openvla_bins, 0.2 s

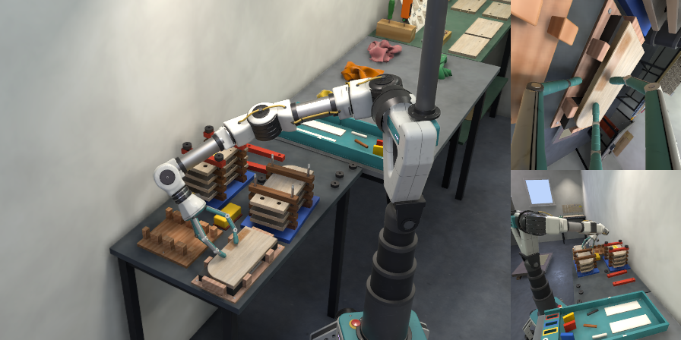R -92 246 2078, 61 78 16, 59 -32 -74, 63, tips 0 -39 200, 33 19 199, -33 19 199. Base. Camera 1437, 0 -82 -57

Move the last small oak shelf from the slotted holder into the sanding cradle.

127 124 128 126 118 127 95 128 126 128 129 129 128 126 129 129 128 128 128
